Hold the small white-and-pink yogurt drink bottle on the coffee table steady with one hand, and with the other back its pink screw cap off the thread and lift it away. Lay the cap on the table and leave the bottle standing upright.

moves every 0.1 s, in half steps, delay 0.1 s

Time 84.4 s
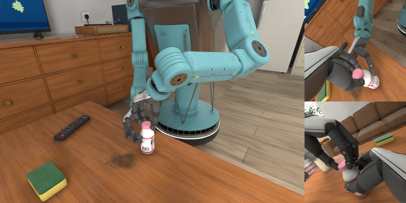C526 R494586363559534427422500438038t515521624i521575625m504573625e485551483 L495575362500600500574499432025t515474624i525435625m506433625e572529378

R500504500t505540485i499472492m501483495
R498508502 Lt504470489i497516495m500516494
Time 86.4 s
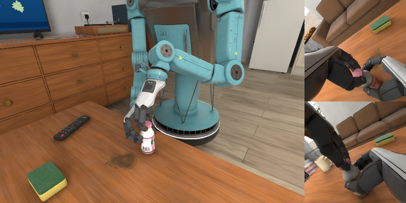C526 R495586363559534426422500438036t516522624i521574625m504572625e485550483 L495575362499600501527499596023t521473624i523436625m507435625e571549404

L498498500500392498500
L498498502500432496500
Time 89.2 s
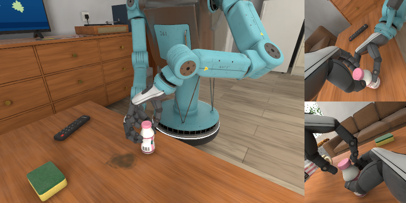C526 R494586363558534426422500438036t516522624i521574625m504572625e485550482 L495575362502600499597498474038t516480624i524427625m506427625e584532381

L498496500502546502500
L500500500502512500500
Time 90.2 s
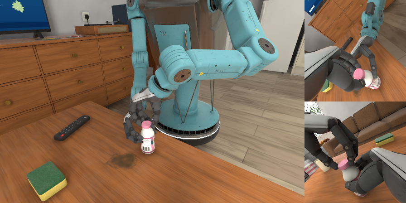C526 R495586363559534426422500438036t515522624i520574625m503572625e485550482 L495574362501600500584499445029t515478624i525434626m506433626e577528377

Lt502481495i498507497m500506497
L500502498500474500500t502480495i499509497m500508497
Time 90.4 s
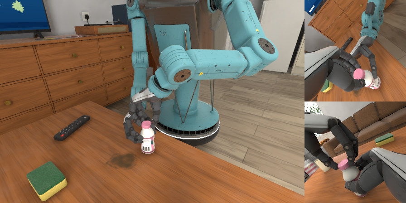C526 R495586363559534426422500438036t515522624i520574625m503572625e485550482 L495574362501600500584499445028t515476624i524433625m506433625e577528377

L500500498500430500500t501481495i499510497m500509497
L500500500500398500500e559530531
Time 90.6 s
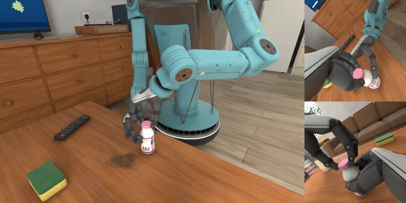C526 R495586363559534426422500438036t515522624i520574625m503572625e485550482 L495574362501600500590499457026t515474624i524433625m506433625e578528378

L500500500500388500500
L500500500500386500500
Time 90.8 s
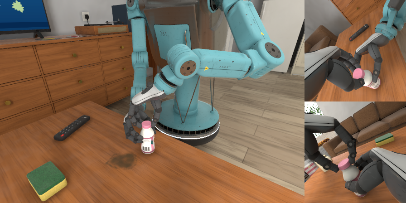C526 R494586363559534426422500438036t515522624i520574625m503572625e485550482 L495574362501600500600499495026t514474624i525434625m506433625e584531380

L498500500500386502500e489552558
L498500500500384502500
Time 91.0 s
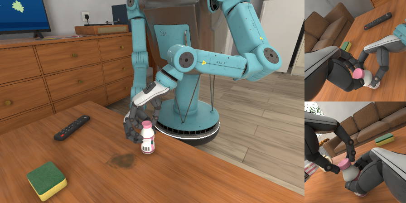C526 R495586363559534426422500438036t515522624i520574625m503572625e485551483 L495574362501600501594499535026t514474624i525434625m506433625e587535385

L500498498500384500500
L500498498500384498500
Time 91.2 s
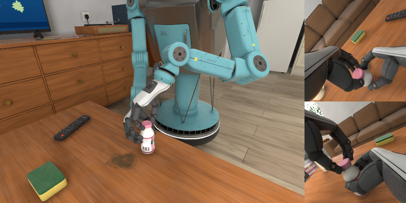C526 R495586363559534426422500438036t515522624i520574625m503572625e485550482 L495574362500600501571499570025t514474624i525434625m506433625e584541392

L500500498498384498500
L500500500498384498500t504482495i498509498
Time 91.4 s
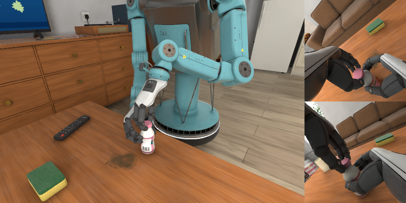C526 R495586363559534426422500438036t515522624i520574625m503572625e485550482 L495574362499600502537499593026t514474624i525434625m506433625e575546398

L498498500500384498500e386500539
L498496502500408498500
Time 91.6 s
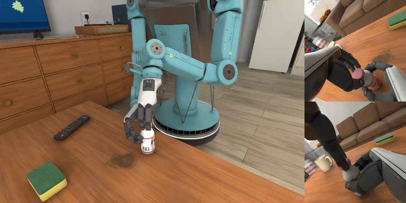C526 R495586363559534426422500438036t515522624i520574625m503572625e485550482 L495574362499600501496499600026t515474624i525434625m506433625e565549404

L498492502500454496500
L500486500500488498500
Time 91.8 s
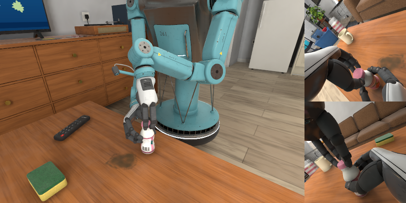C526 R495586363559534426422500438036t515522624i520574625m503572625e485550482 L495573362499600501467499594026t515475624i524434625m506434625e555548407

L500480500
L500482502500500498500
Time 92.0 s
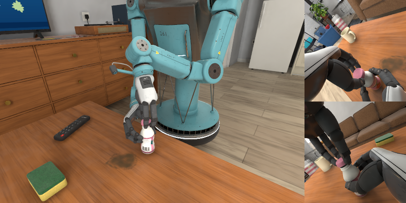C526 R494586363559534426422500438036t515522624i520574625m503572625e485550483 L495572362499600501465499594024t516474624i524434625m506434625e553547407

L498490502
hold
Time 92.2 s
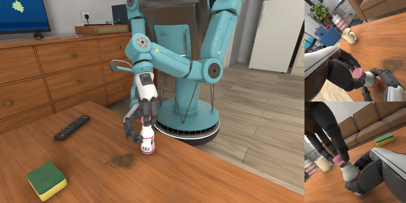C526 R495586363559534426422500438036t515522624i520574625m503572625e485550483 L495570362500600500465499594025t516474624i524434625m506434625e552547407

hold
hold
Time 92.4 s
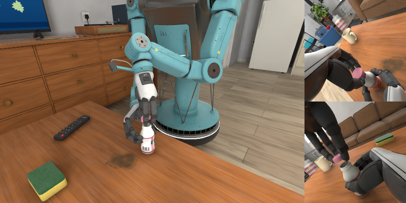C526 R495586363559534426422500438036t515522624i520574625m503572625e485550483 L495570362500600501465499594025t516474624i524434625m506434625e552547407

Rt501521495i500486497m501492498 L517496489500508500500t500485496m500507497
Rt501500500i500499500m500499500 L535492478500516500500t500486497i498508498m500506498
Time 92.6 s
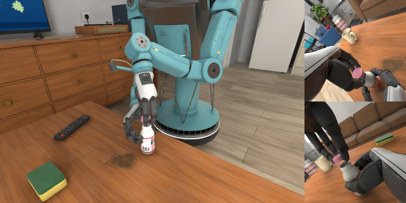C526 R495586363559534426422500438036t515522624i520574625m503572625e485550483 L495570362500600501466499594025t516474624i524434625m506434625e552547407

Rt500499500i500501500m500501500 L558492467500524500500t500487497
Rt499499500i500502500m499502500 L572494459500530500500t500487497e591504474
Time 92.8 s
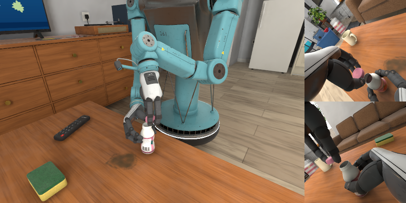C526 R494586363559534426422500438039t515520624i521575625m504573625e485551483 L500568359500600501472499596025t516474624i524434625m506434625e556547405

Rt499499500i500502500m500502500 L580502456500532500500t500487497i499507498m500505498e605500475
Rt499498500i500502500m500503500 L580516456500534500500t500488497
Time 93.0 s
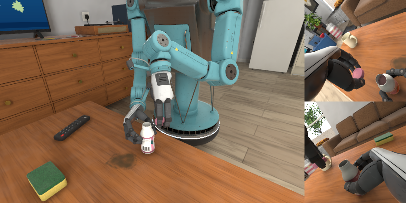C526 R494587364559534427422500438041t515519624i521576625m503574625e485550483 L508568355500600500484500599026t516475624i524434625m506434625e565548402

Rt500492500i500508500m500508500 L570542461502534500500
R498498502t500487500i500513500m500513500 L556562469500534500500
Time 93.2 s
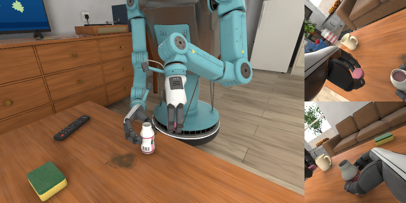C526 R494587364559535427422500438044t515518624i521577625m503576625e485550482 L516570350500600500496500600026t515475624i524434625m506434625e576548400

R489494512t500486500i500514500m501514500 L539578478500534500500i499506498
R481490523i500508500m501509500 L527584485500532500500
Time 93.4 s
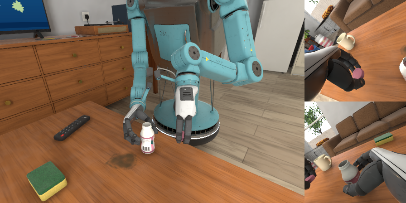C526 R494587364558534427422500438060t515510624i521586626m503584625e485550483 L521578347500600501509499600026t515475624i524434625m506434625e586547401

R468480539i500502500e452518550 L516582493500530500500
R460472550t501499500e435518561 L508574496500526502500
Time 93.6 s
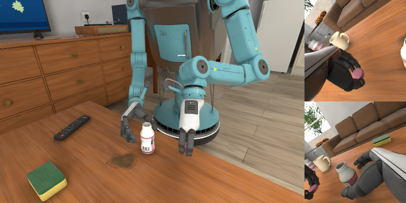C526 R492585367558535427422500438072t514504624i521591626m504590625e483552486 L524587346501600501520499598026t515475624i524434625m506434625e593546402

R455470556e433512565 L502558498500520502500
R457468554 L500540500500514500500
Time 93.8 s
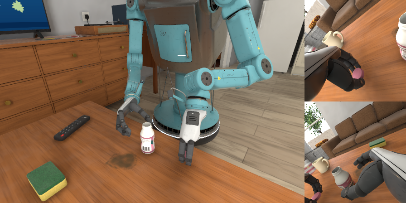C526 R487582373558535426422500438072t515503624i521591626m504590625e476554492 L524594346500600501529499596026t515475624i524434625m506433625e596546403

R462470550 L500524500
R468474543 L500514500
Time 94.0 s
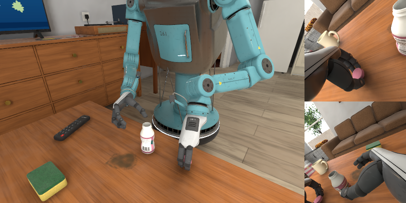C526 R482579378558535426422500438072t515503624i521591626m504590625e470554499 L524598346501600501533499594026t515475624i524434625m506433625e597546403

R476480531
R483486521 L502504502500500500500
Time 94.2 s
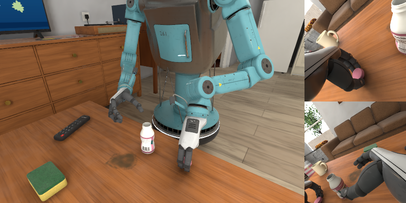C526 R479576383558535426422500438072t515503624i521591626m504590625e466554504 L524598345500600501533499594026t515475624i524434625m506434625e597546403

R491492512
L500504502500500500500
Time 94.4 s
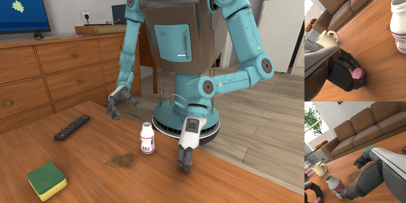C526 R478575385558535427422500438072t515503624i521591626m504590625e463554506 L524598345500600501534499594026t515475624i524434625m506434625e597546403

hold
hold
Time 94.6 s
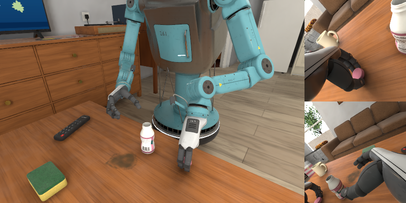C526 R478575385558534427422500438072t515503624i521591626m504590625e463554507 L524598345500600500534500594026t515475624i524434625m506434625e597546403

hold
Lt501491498i499504499m500504499
Lt500497500i500501500m500501500
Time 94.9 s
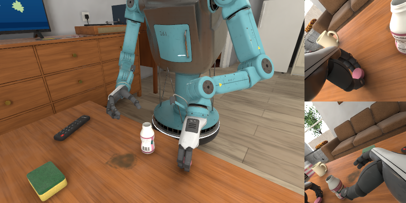C526 R478575385558534427422500438072t515503624i521591626m504590625e463554507 L524598345500600501534499594026t515475624i524434625m506433625e597546404

Lt500501500i500499500m500499500
Lt500501500i500499500m500499500
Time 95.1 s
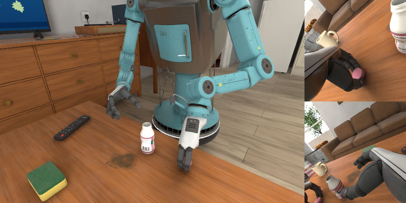C526 R478575385558534427422500438072t515503624i521591626m504590625e463554507 L524598346500600501534499594026t515475624i524434625m506433625e597546404

Lt500502500i500498500m500498500
Lt500503500i500497500m500497500
